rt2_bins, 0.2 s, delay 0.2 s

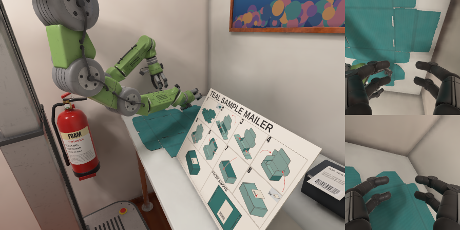R 653 87 79, 77 51 -39, 63 -49 60, 49, tips 18 -33 131, 18 32 131, -18 32 131, -18 -32 131. L 515 195 152, 19 -14 -97, 15 98 -11, 49, tips 18 32 131, 18 -32 131, -18 -32 131, -18 32 131. Base. Camera 16 -792 490, 45 79 -42, 85 -52 -7

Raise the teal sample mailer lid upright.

0 122 114 122 78 130 168 155 128 128 128 128 128 128 128 128 128 128 128 128 128 128 128 128 128 128 157 128 128 128 128 128 128 128 128 128 128 128 128 128 128 128
